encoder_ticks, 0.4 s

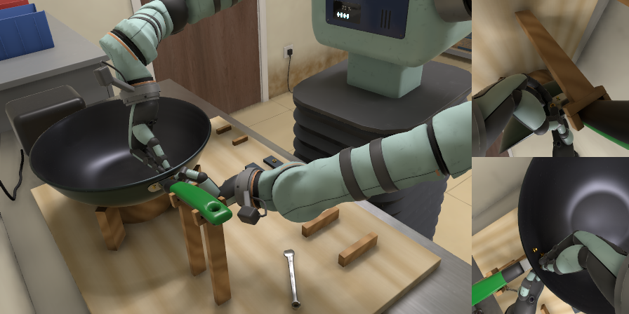R joints 72 37 -56 77 107 -83 153, 576 -20 1017, 1 88 -47, 26 -45 -85, 0, tips 11 37 104, 20 39 105, 2 41 106. L joints 71 44 -92 84 -109 -22 28, 577 -1 1005, 49 -75 44, -9 46 88, 6, tips 15 -26 90, 15 -53 91, 6 -36 62. Torso joints 301. Base. Camera 831 484 1397, -52 -65 -56, -75 66 -7
2862,2464,1413,2919,3267,1105,3786,0,11,37,104,20,39,105,2,41,106,2861,2546,1001,3009,809,1800,2363,6,15,-26,90,15,-53,91,6,-36,62,301,0,0,2048

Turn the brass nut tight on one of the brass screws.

2862,2463,1412,2919,3266,1105,3786,0,11,43,103,19,38,103,3,38,105,2861,2543,999,3004,807,1796,2367,1,14,-30,90,15,-48,91,6,-36,62,301,0,0,2048
